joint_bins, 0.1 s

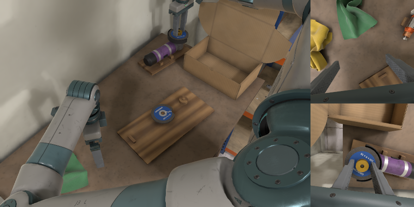R joints 46 48 -41 46 61 -79 -1, 626 -636 926, 0 0 -100, 17 98 0, 45. L joints 54 26 -80 98 57 -88 116, 543 95 938, 0 0 -100, 72 -69 0, 128. Torso joints 944. Base. Camera 148 402 1730, 32 -55 -77, -85 -52 2

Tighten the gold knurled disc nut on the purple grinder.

130 128 125 126 130 129 86 89 128 128 128 128 128 128 128 255 128 128 128 128
